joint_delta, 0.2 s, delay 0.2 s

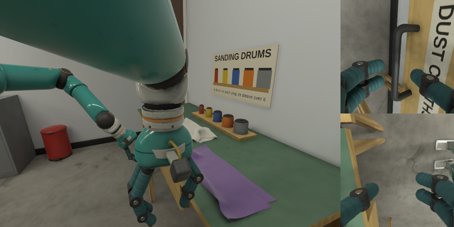R joints 109 56 -92 94 -78 77 59, 508 -143 932, -2 -1 -100, -100 0 2, 46, tips 0 -32 145, 12 31 147, -12 31 147. L joints 73 76 -89 110 -150 45 85, 538 317 776, 60 1 -80, 80 0 60, 32, tips 0 25 145, 12 -24 146, -12 -24 147. Torso joints 452. Base. Camera 449 -355 1160, 31 91 -28, 94 -33 -5

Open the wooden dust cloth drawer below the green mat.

R502501501501500501501501t500500500i500500500m500500500 L497477495466493487502501t500500500i500500500m500500500 B500500500
